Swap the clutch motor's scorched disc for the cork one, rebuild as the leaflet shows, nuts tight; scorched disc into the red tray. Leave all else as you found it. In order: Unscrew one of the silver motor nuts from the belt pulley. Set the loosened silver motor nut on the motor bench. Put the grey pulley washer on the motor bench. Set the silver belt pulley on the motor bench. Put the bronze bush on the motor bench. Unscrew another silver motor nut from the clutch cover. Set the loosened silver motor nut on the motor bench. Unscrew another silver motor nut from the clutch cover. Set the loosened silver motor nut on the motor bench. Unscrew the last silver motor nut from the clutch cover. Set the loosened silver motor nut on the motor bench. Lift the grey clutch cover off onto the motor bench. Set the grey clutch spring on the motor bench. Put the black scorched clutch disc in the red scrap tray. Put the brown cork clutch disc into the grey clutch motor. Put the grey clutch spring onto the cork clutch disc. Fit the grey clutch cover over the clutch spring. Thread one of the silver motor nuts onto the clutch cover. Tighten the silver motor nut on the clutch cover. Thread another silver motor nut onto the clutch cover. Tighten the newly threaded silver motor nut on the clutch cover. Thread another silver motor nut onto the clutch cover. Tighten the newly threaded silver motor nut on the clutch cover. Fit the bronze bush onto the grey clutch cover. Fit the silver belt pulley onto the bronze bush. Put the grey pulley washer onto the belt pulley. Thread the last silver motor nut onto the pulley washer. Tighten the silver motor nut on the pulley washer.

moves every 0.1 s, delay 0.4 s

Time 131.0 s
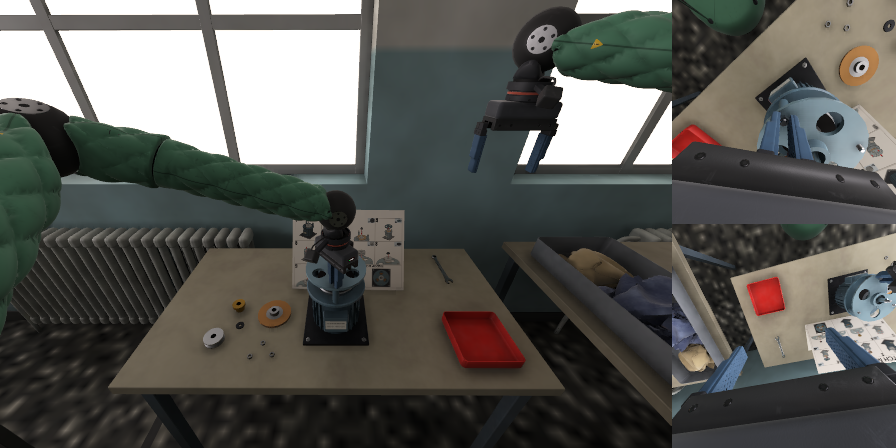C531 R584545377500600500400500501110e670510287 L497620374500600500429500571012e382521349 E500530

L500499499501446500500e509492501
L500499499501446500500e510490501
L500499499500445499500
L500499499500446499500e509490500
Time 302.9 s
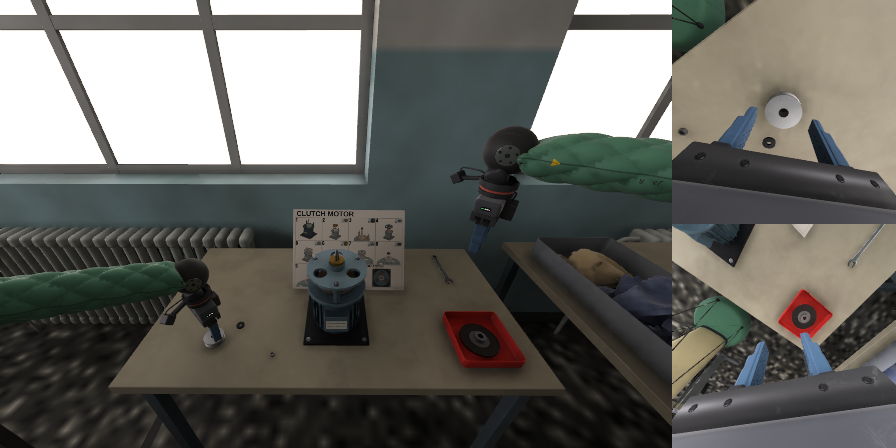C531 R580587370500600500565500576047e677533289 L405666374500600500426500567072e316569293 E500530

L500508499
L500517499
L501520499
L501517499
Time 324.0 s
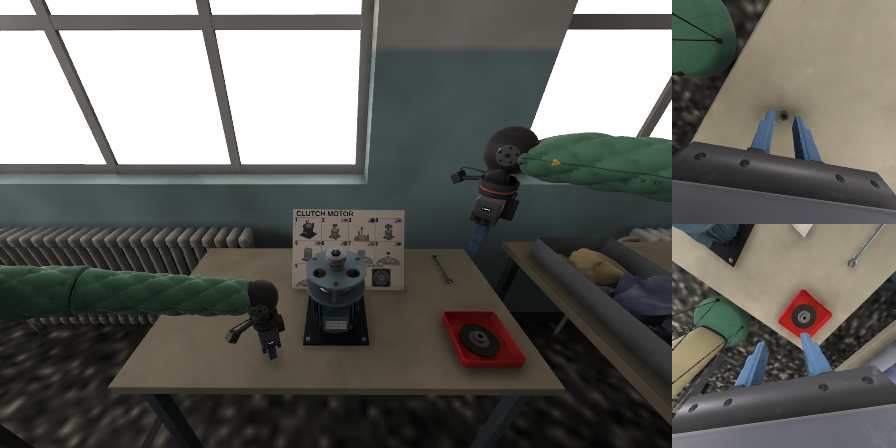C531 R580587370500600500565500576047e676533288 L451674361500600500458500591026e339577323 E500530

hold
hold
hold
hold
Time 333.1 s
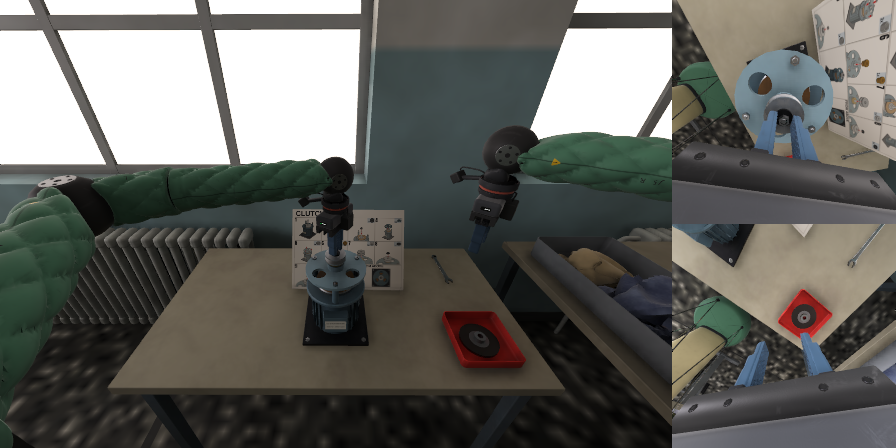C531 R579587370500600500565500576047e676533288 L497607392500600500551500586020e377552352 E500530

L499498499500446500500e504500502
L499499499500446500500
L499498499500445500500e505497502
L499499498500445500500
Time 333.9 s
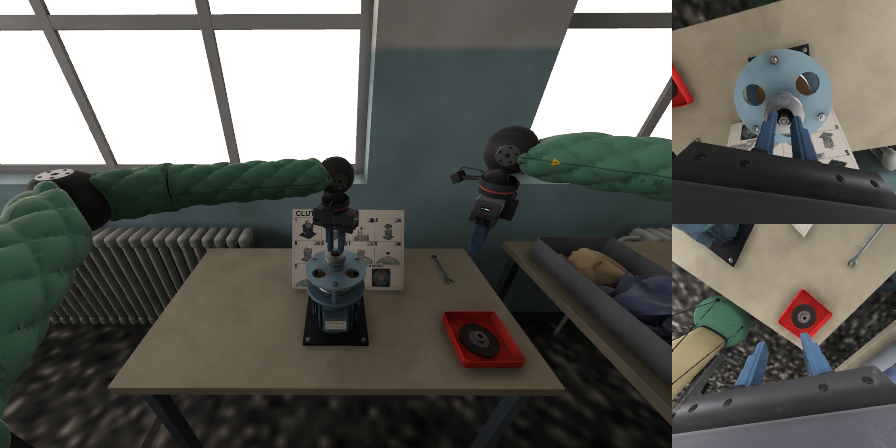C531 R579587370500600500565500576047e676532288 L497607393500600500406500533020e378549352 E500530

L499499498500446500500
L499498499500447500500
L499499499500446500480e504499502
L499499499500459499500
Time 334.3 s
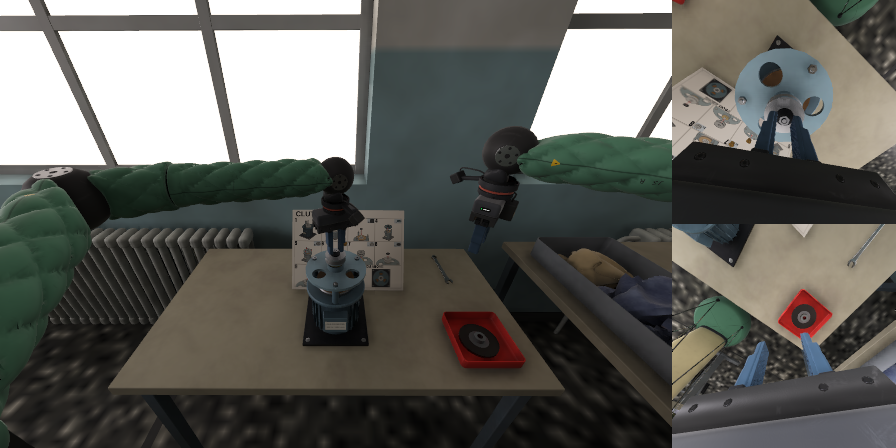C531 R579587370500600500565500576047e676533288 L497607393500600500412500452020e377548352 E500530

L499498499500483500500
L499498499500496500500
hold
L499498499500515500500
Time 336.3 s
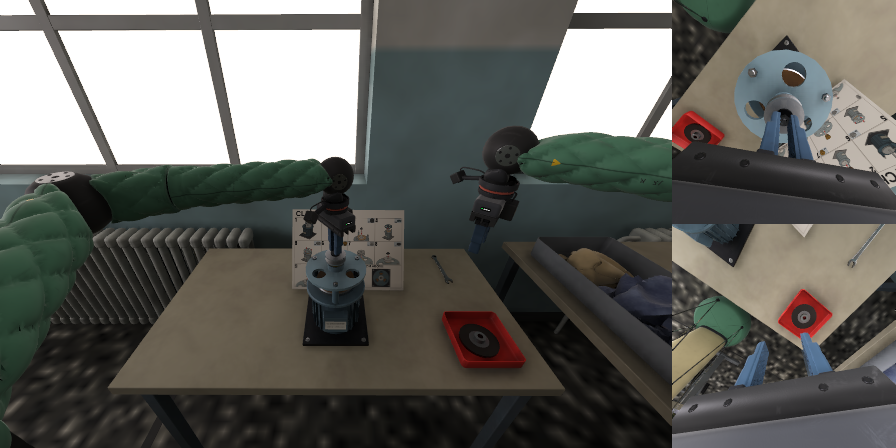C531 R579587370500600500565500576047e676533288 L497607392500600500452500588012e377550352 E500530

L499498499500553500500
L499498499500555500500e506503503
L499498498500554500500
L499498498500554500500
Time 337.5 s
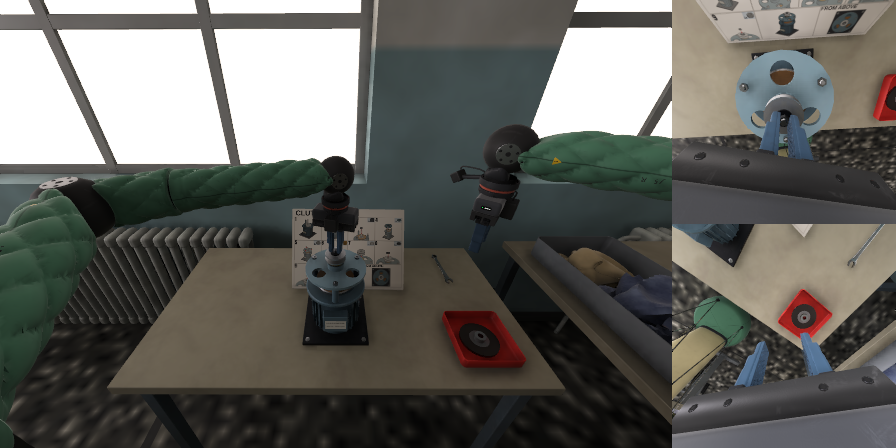C531 R579586370500600500565500576047e676532288 L497607392500600500591500460012e377553352 E500530

L499498498500500500510
L499498498499500500508
hold
hold
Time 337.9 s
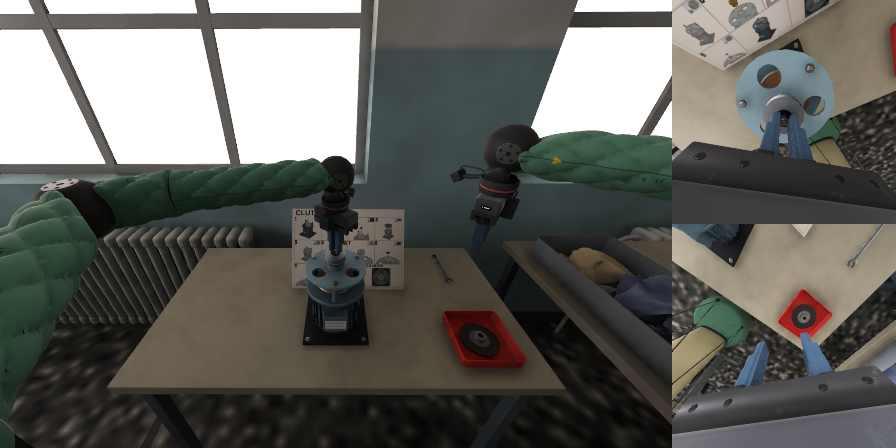C531 R579586370500600500565500576047e676532288 L497607392500600500575501434012e377554352 E500530

L499499500500497500500
L499499500500479500500e504499502
L499499499501458500500
L499498498501448500500
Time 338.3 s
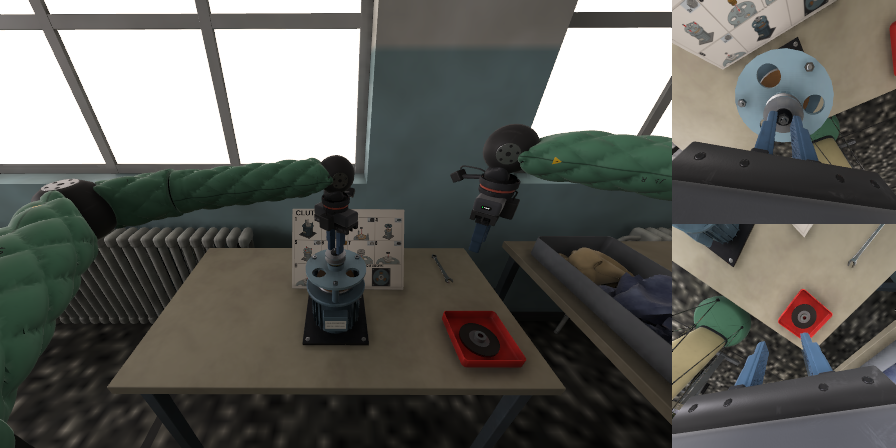C531 R579586370500600500565500576047e676532288 L497606392500600500575500434020e378554353 E500530

L499499498500446499500e502501501
L499499499500445499500
L499498499500445500500
L499498499500446500500e504499502
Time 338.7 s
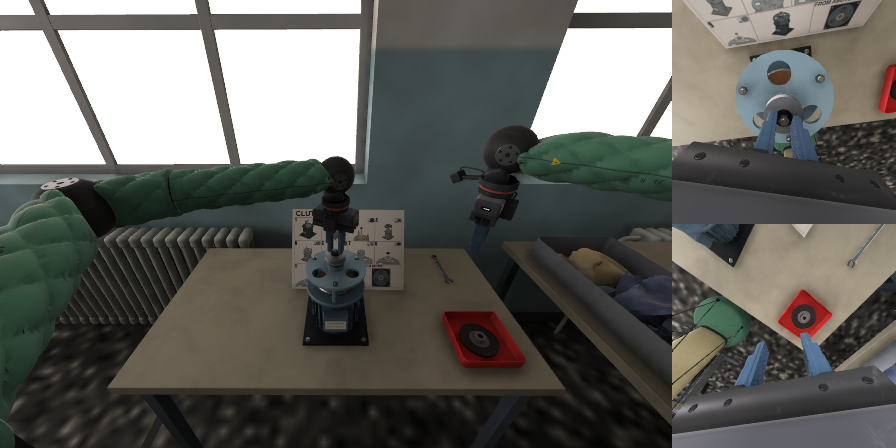C531 R579587370500600500565500576047e676533288 L497607392499600500596501471020e378553352 E500530

L499498499500445500500
L499498499500447500500
L499499499500446500500e504500502
L498499499500445500500
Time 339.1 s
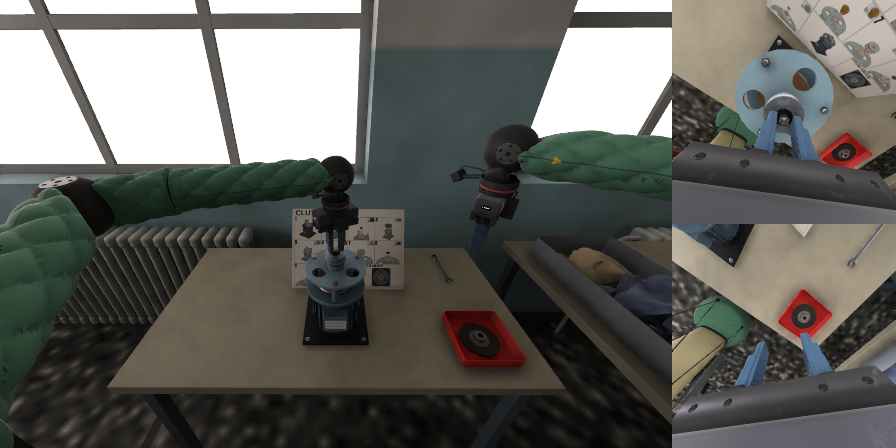C531 R579586370500600500565500576047e676532288 L498607392500600500585500552020e377553352 E500530

L499498499500446500500
L499499499500445500500e504500502
L499498499500446500500
L499498499500445499500
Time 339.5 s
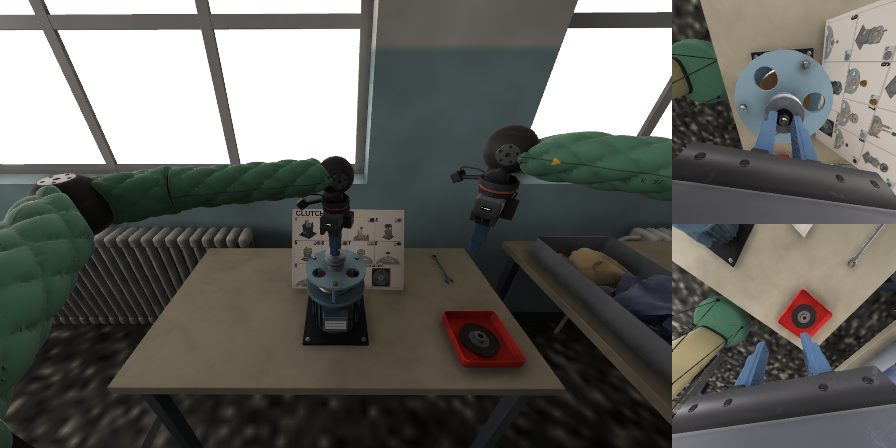C531 R579587370500600500565500576047e676533288 L497607393500600500520500598020e377551352 E500530

L499499498500446499500e504501502
L499499499500446500500
L499498499500447500500e504499502
L499499499500445500500
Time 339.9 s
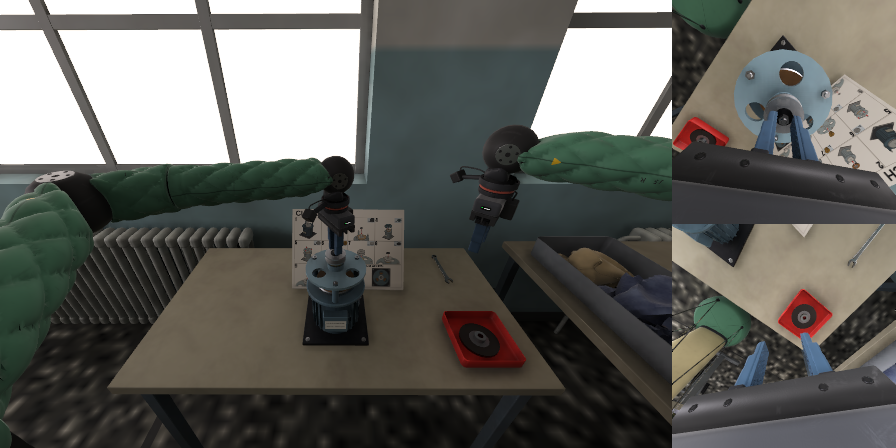C531 R579587370500600500565500576047e676533288 L497607393500600500449500586020e377550352 E500530

L499498499500445500500e504500502
L499499498500447500500
L499498498500446500500e505497502
L499498499500445500500
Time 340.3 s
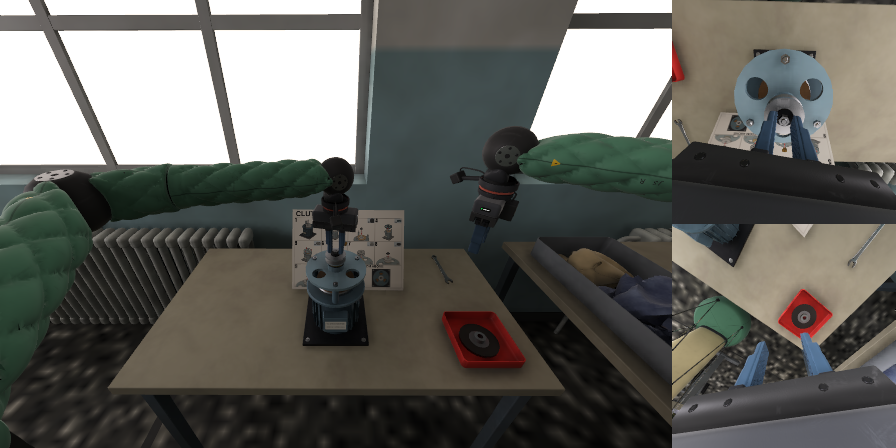C531 R579587370500600500565500576047e676533288 L497607393500600500401500510020e377550352 E500530

L499498499501447499500
L499499499501446499480e504501502
L499499499500462500500
L499498499500485500500
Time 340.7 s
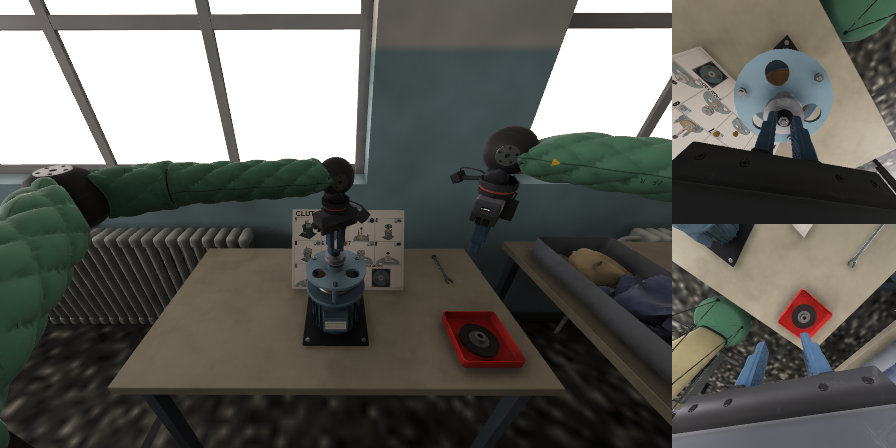C531 R579587370500600500565500576047e676533288 L497607392499600500425499434020e378547352 E500530

L499499499
hold
L499499499500516500500
L499499499500539500500e503505502
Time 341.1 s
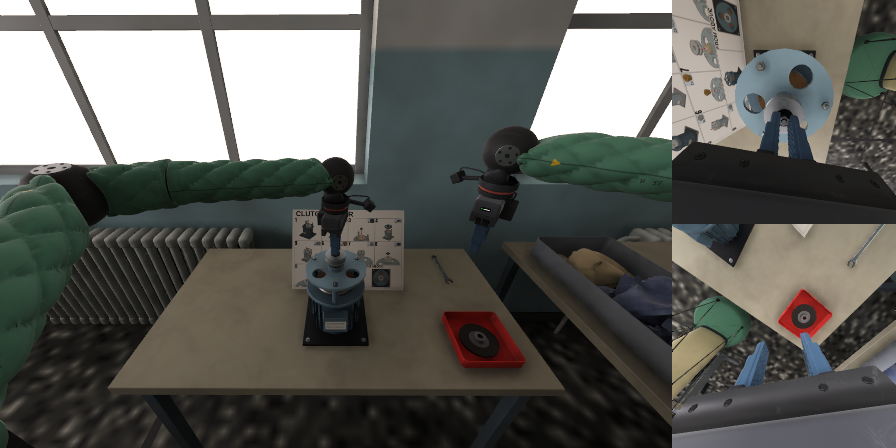C531 R579587370500600500565500576047e676533288 L497607393500600500480500402012e378546352 E500530

L499499499500551500500
L499499499500554500500
L499499499500555500500e505507503
L499499499500554500500
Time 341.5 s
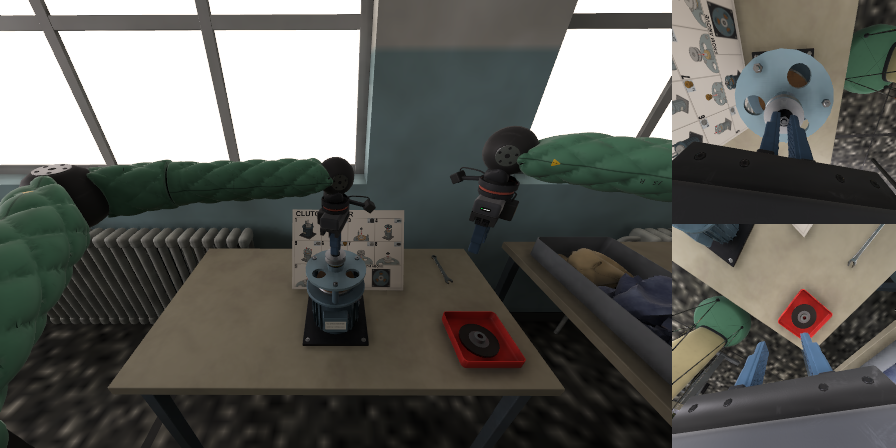C531 R579587370500600500565500576047e676533288 L497607393500600500463500407012e378547352 E500530

L499499499500555500500e503505502
L499499499500555500500
L499499499500554500500
L499499499500554500500e503506502
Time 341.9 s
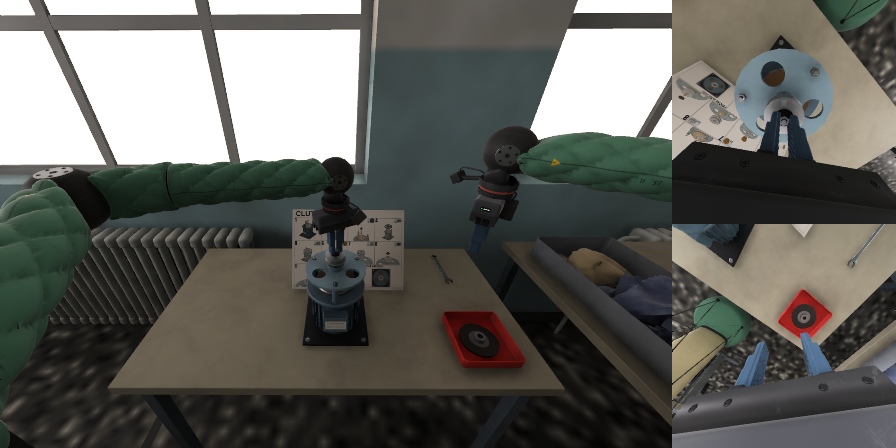C531 R579587370500600500565500576047e676533288 L497608393500600500407500464012e377549352 E500530

L499499499500554500500
L499499499500554500500e503506502
L499499499500555500500
L499499499501554500500e504504502
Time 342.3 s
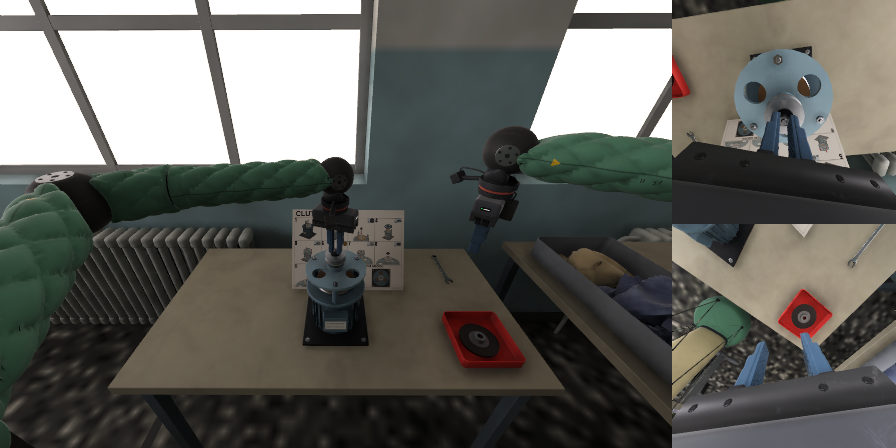C531 R579587370500600500565500576047e676533288 L497607393500600500411500545012e377550352 E500530

L499499499501553500500
L499499499500554500500
L499499499500555500500e506505503
L499499499500554500500
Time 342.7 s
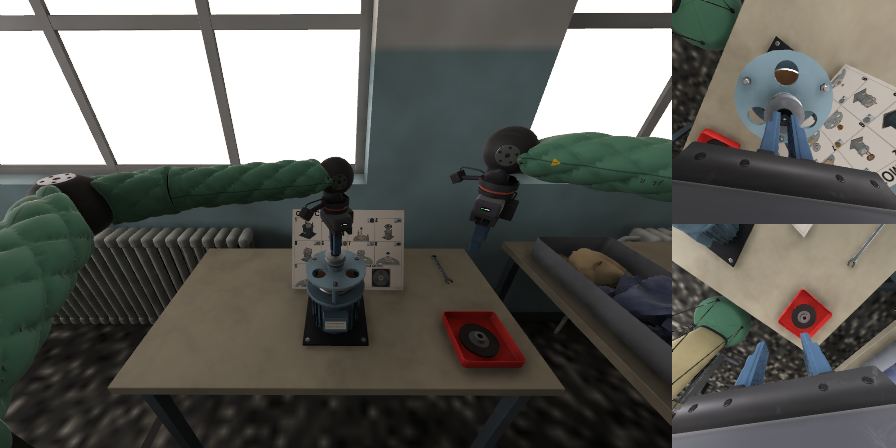C531 R579587370500600500565500576047e676533288 L497607393500600500473500596012e377551352 E500530

L499499499500554500500
L499499499500554500500e503506502
L499499499500555500500
L499499499500554500500e503505502
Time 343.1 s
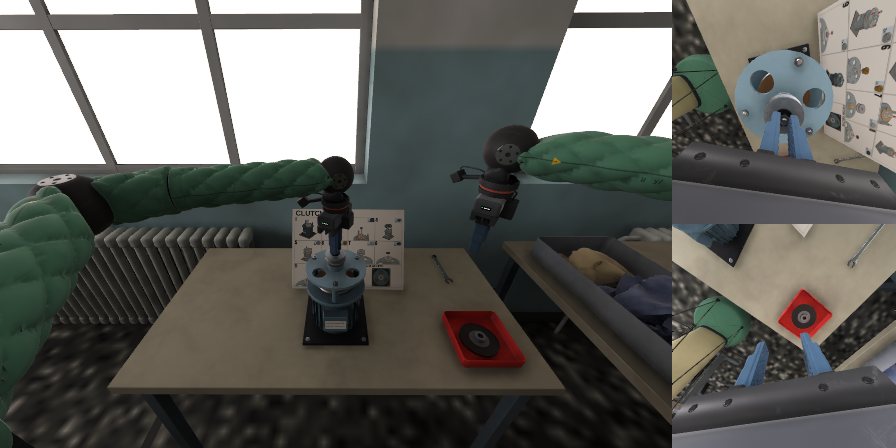C531 R579587370500600500565500576047e676533288 L497607393500600500544500590012e377552352 E500530

L499499499500554500500
L499499499500554500500e504503502
L499499499500555499500
L499499499500542499500
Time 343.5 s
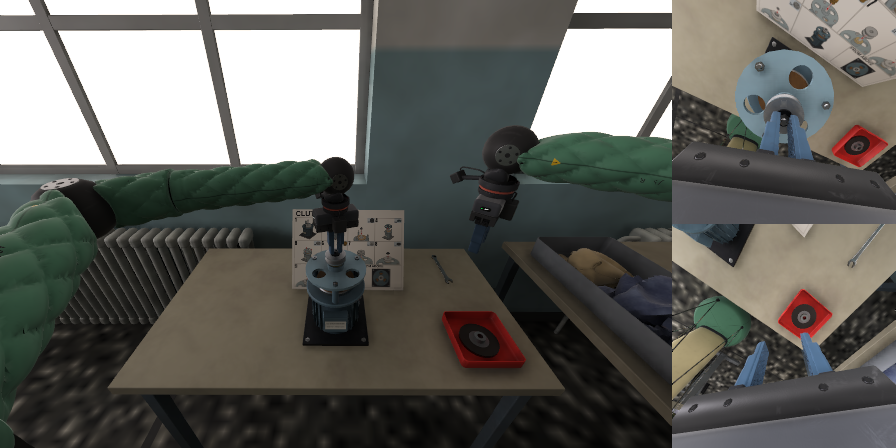C531 R579587370500600500565500576047e676533288 L497608393500600500598500518012e378554353 E500530

L499499499500519500500
hold
hold
L499499499501500500510
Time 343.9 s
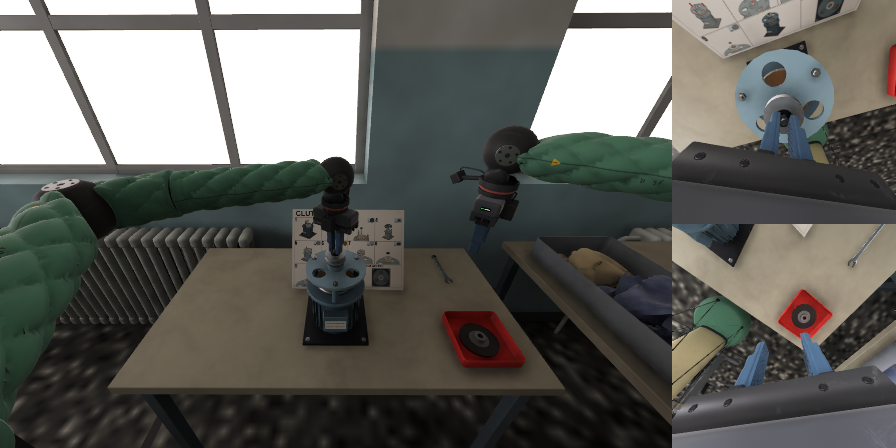C531 R579587370500600500565500576047e676533288 L497607393500600500581500442012e377554353 E500530

L499499499501500500508
hold
hold
L499498498500496500500
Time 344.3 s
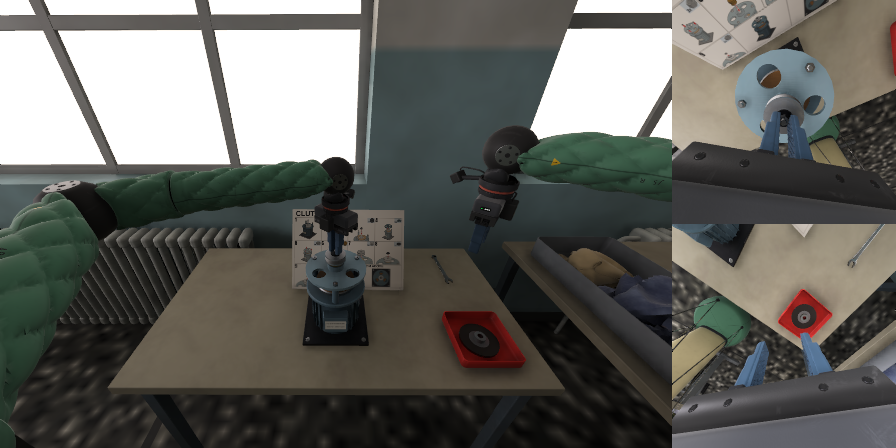C531 R579587370500600500565500576047e676533288 L497607393500600500575500434012e378555353 E500530

L499498498500476500500e504500502
L499498499500456499500
L499498499500448499500e505499502
L499499499500445500500
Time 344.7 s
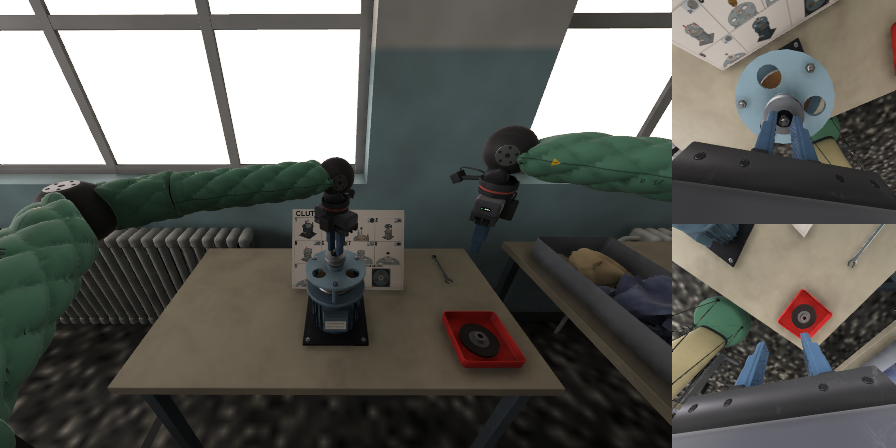C531 R579587370500600500565500576047e676533288 L497608393499600500576500434020e378555353 E500530

L499498499500446500500
L499498499500445500500e504500502
L499499499500444500500
L499498499500446500500
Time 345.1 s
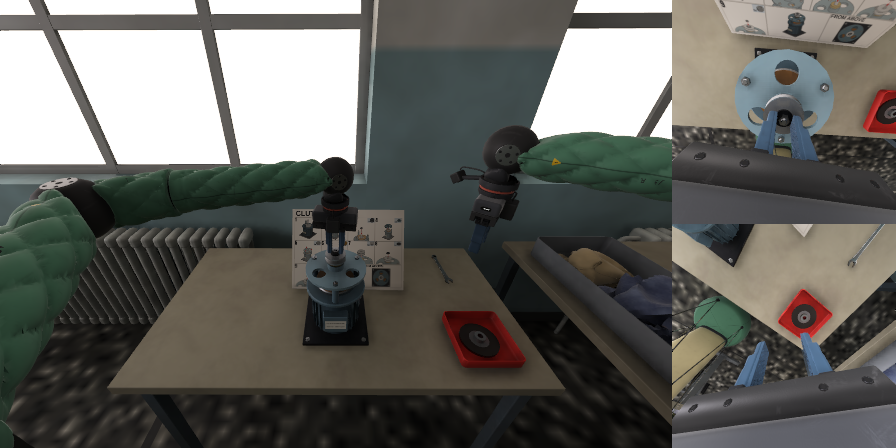C531 R579586370500600500565500576047e676532288 L497607393500600500600500494020e377553352 E500530

L499499498500445500500e504499502
L499498499500445500500
L499498499500444500500
L499499499500446500500e504501502
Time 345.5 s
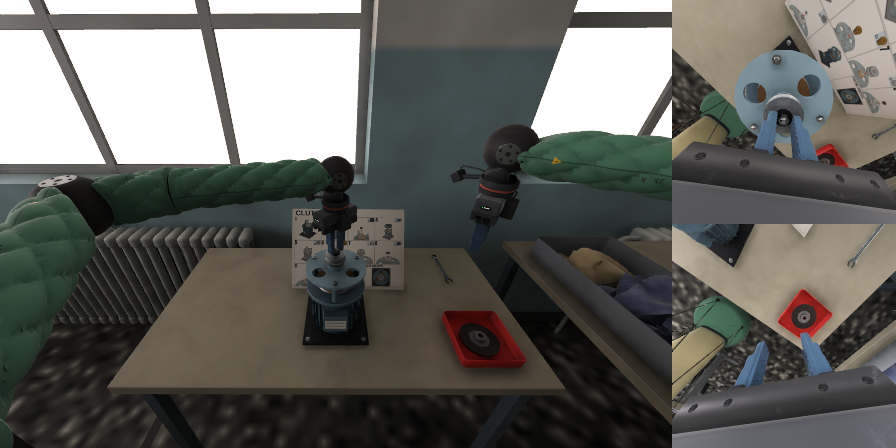C531 R579586370500600500565500576047e676532288 L497607393500600500571500570020e377552352 E500530

L499499499500445500500
L499498499500446500500
L499499498500445500500e504500502
L499499499501445500500
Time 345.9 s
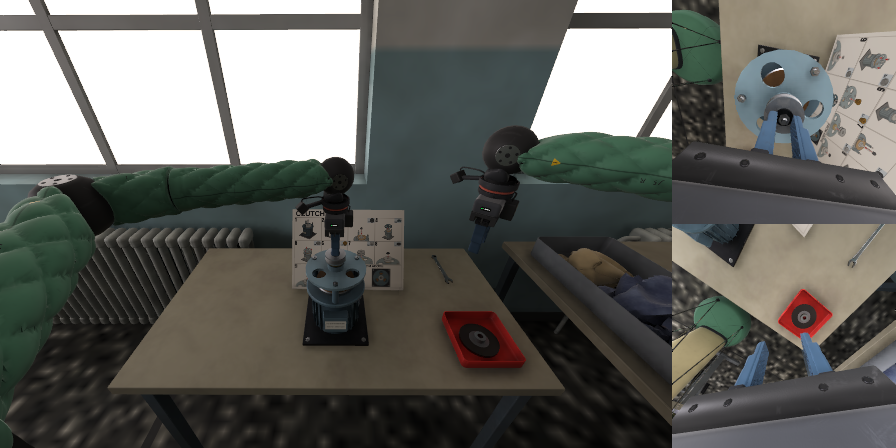C531 R579587370500600500565500576047e676533288 L497607393500600500506500600020e377552352 E500530

L499498499501446500500e504500502
L499499498500444499500
L499498499500446499500e502499501
L498499499500450500480
